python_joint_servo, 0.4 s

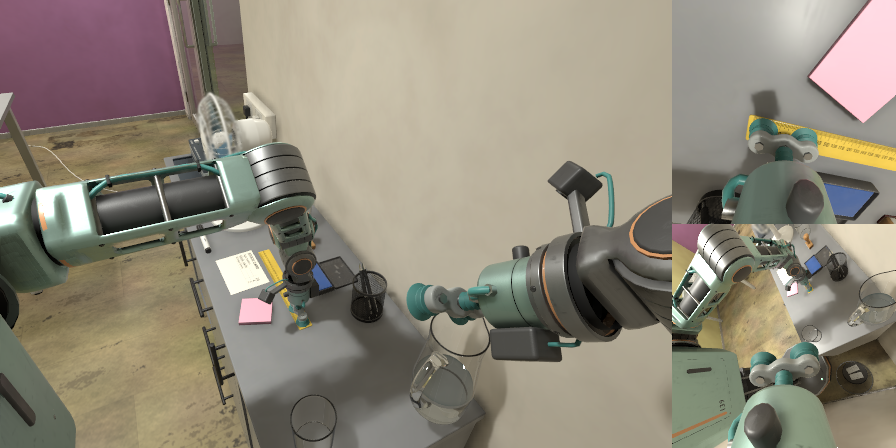R joints 148 16 23 100 -34 -53 150, 486 -40 1278, -22 67 -71, 89 -15 -42, 40. L joints 95 -4 -36 86 -37 -8 7, 514 387 802, -1 0 -100, 0 100 0, 0. Torso joints 762. Camera 282 -209 1541, 39 71 -59, 89 -46 3
right.servo_j([2.577, 0.285, 0.409, 1.737, -0.592, -0.932, 2.617])
right.gripper.move(0.040)
left.servo_j([1.656, -0.068, -0.636, 1.502, -0.644, -0.146, 0.113])
left.gripper.move(0.000)
torso.move(0.762)

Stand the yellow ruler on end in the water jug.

right.servo_j([2.581, 0.287, 0.407, 1.742, -0.592, -0.931, 2.616])
left.servo_j([1.735, -0.074, -0.640, 1.572, -0.675, -0.155, 0.100])
